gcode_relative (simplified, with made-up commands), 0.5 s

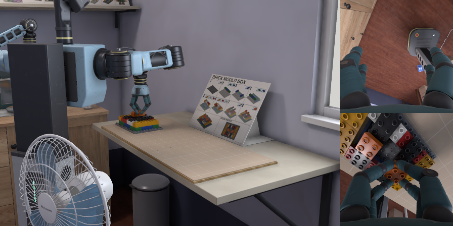R 489 -76 100, -1 -1 -100, 20 -98 0, 2, tips 19 -10 129, 19 8 130, -19 11 130, -19 -12 130. L 286 421 298, 0 0 -100, 0 -100 0, 112, tips 19 66 131, 19 -66 131, -19 -66 131, -19 66 131. Base. Camera -1150 -1039 510, 88 43 -22, 44 -90 -1

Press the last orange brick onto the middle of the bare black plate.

T1 G91 G1 X0.9 Y-0.4 Z-13.5 A0.1 B0.2 C-0.8 S0.0
T1 M100 (middle) 1.0 -0.5 -1.2
